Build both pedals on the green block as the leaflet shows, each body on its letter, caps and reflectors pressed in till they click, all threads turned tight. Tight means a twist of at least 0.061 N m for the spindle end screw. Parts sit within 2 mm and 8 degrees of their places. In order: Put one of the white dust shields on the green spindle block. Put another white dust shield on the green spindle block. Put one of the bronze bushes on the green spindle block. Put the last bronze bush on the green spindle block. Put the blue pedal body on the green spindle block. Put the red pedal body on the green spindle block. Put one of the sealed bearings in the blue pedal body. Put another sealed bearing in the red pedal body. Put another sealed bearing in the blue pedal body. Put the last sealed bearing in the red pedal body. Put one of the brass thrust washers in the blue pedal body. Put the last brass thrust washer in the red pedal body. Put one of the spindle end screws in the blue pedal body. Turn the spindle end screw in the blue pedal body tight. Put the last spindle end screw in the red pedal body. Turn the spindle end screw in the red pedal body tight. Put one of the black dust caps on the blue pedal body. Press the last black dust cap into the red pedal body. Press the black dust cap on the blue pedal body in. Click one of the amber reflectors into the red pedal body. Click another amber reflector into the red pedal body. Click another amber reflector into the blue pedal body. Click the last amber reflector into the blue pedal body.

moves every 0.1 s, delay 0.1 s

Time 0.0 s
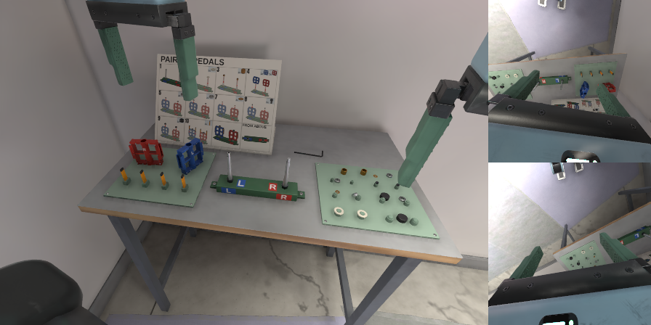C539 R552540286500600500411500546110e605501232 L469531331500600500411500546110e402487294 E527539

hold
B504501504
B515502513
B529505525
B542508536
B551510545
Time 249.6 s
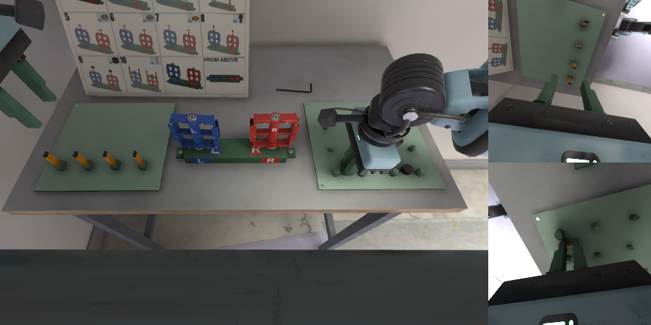C560 R554610309500600501499499600013e624546277 L419571315499600500500500400045e365529262 E500560

R500503489
R500503490
R500503489
R501503489
R501503489
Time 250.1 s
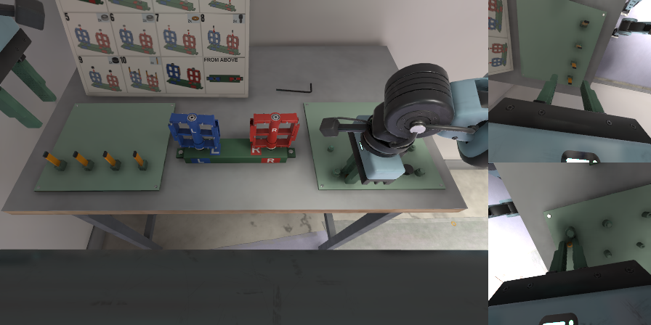C560 R554610305500600501499499600012e625546275 L419571315499600500500500400045e365529262 E500560

R501503490
R500503491
R500503493
R500503494
hold
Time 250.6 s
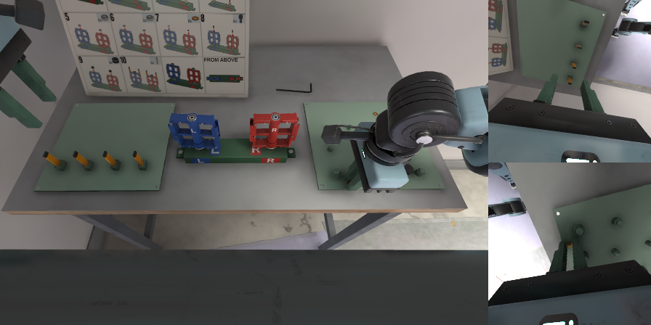C560 R554610301500600501499499600012e626547274 L419571315499600500500500400045e365529262 E500560

R500502497499500500503
R500502498500500500503
R500502499500500500497
hold
hold
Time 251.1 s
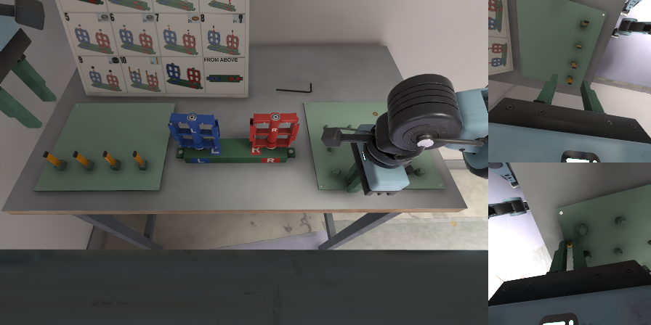C560 R554610300500600501499499600011e626547274 L419571315499600500500500400045e365529262 E500560

hold
hold
hold
hold
R500502500
hold
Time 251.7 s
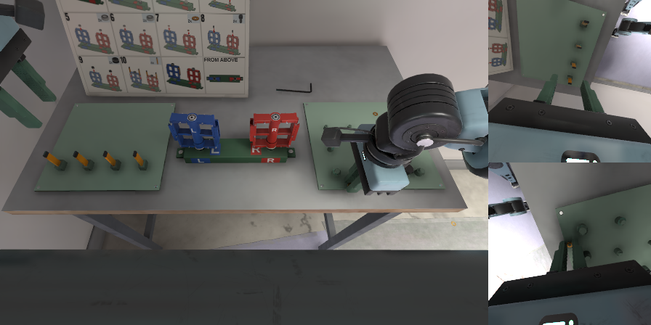C560 R554610300500600501499499600011e626547274 L419571315499600500500500400045e365529262 E500560

R501502499
R501502499
R500502498
R500502498
hold
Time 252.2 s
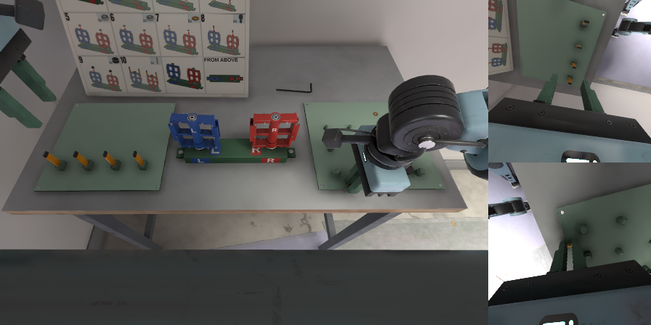C560 R554610299500600501499499600011e626547273 L419571315499600500500500400045e365529262 E500560

R501502500
hold
R500502500
hold
hold
hold
hold
R500502500
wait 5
R500502499
hold
hold
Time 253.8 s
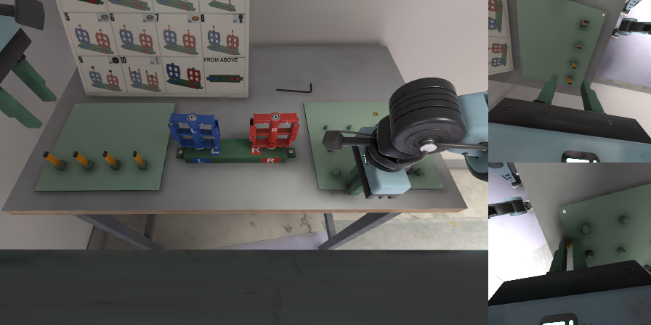C560 R554610299500600501499499600012e627547273 L419571315499600500500500400045e365529262 E500560

hold
hold
hold
R500500500500500500500
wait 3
R500500501500500500507
hold
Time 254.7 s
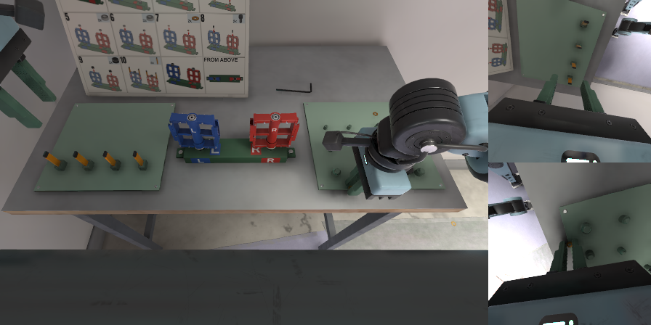C560 R554610299500600501499499600011e627547273 L419571315499600500500500400045e365529262 E500560

hold
hold
R500499500
R500497500
R500494499499499501500
R499491499497495503500
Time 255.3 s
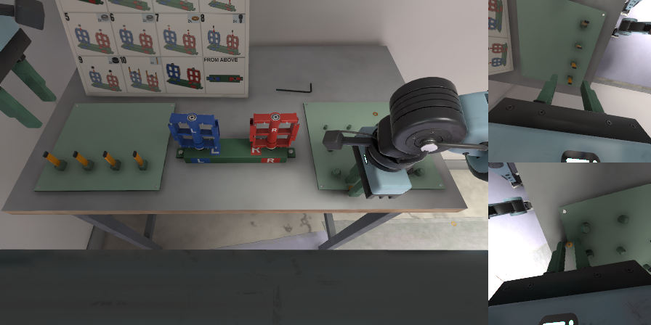C560 R554610299500600501499499600018e627547273 L419571315499600500500500400045e365529262 E500560

R498490500495489505500
R498492500493481507500
R498496499490476509500
R498498498488473511500
R498498497488471512500
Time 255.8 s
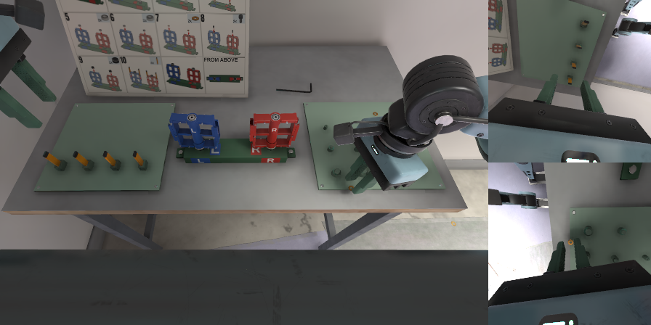C560 R553606298491599489473508596018e628546272 L419571315499600500500500400045e365529262 E500560

R499498497488470512500
R499498498488470512500e492504509
R499498498488470512500
R500498498488470512500
R501498497488470512500
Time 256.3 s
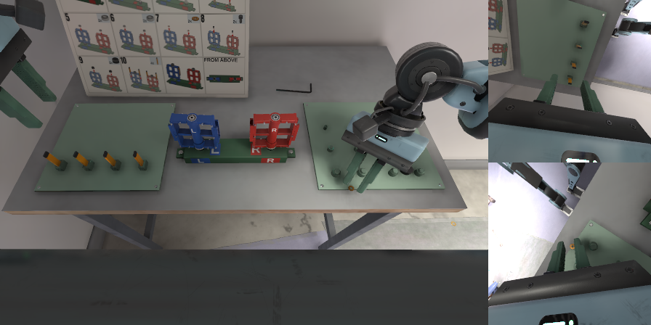C560 R552605297484590459425515564018e625548275 L419571315499600500500500400045e365529262 E500560

R501497498488471512500
R501497498488471512500
R502499499490474510500e482503516
R502501500492480508500e485496514
R501503500494486505500
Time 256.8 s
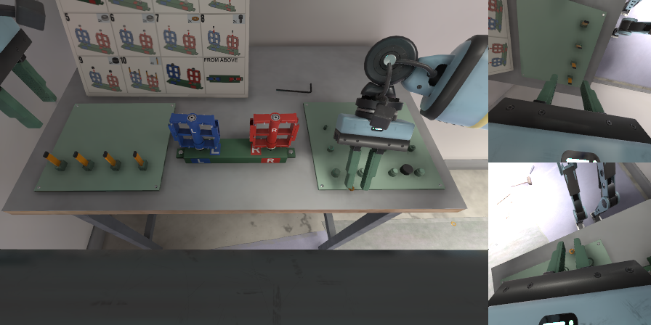C560 R553603296494575434401505514018e616552283 L419571315499600500500500400045e365529262 E500560

R501505499497492503500e492500506
R501507499e497500502
R500505500500499500500
R500503500
hold
